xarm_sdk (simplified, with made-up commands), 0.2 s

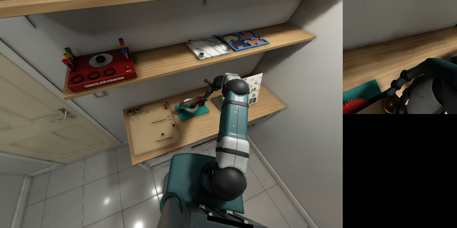R 746 -19 177, -16 32 -93, 83 -47 -31, 4, tips 5 37 121, 30 56 125, 3 57 123. Base. Head 10 58. Camera 6 185 963, 52 9 -85, 17 -99 0
arm.set_servo_cartesian([745.6, -18.9, 177.4, -161.8, -11.0, 56.6])
arm.set_gripper_position(35)
arm.move_thumb(5.3, 37.5, 121.0)
arm.move_index(29.6, 56.3, 124.9)
arm.move_middle(3.3, 56.5, 123.1)
base.move(0.0, 0.0, 0.0)
head.move(9.8, 58.1)

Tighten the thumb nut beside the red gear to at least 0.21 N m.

arm.set_servo_cartesian([747.1, -18.1, 176.4, -161.9, -11.0, 56.6])
arm.set_gripper_position(0)
arm.move_thumb(18.9, 68.5, 105.9)
arm.move_index(19.8, 39.3, 117.2)
arm.move_middle(4.8, 42.8, 116.0)
head.move(9.9, 58.2)
